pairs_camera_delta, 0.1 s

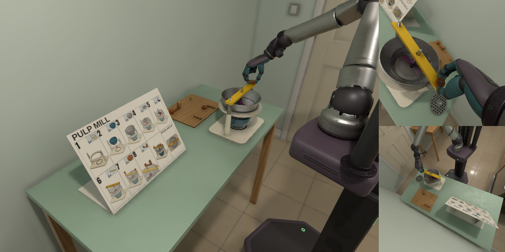R 313 -224 1249, -1 83 55, -98 -11 14, 20, tips 11 29 124, 25 63 125, 7 66 126, -9 40 60, -21 39 55. Base. Camera 719, 1 -83 -56

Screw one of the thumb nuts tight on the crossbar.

position x=+0 y=-1 z=+0 rotation rx=+0.1 ry=+10.0 rz=+7.1 grip=-15 thumb thumb_x=+8 thumb_y=+25 thumb_z=-8 index index_x=-3 index_y=-12 index_z=-4 middle middle_x=-1 middle_y=-13 middle_z=-5 ring ring_x=-1 ring_y=+1 ring_z=-3 little little_x=+0 little_y=+0 little_z=-1 | base forward=+0 left=+0 turn_left=+0.0
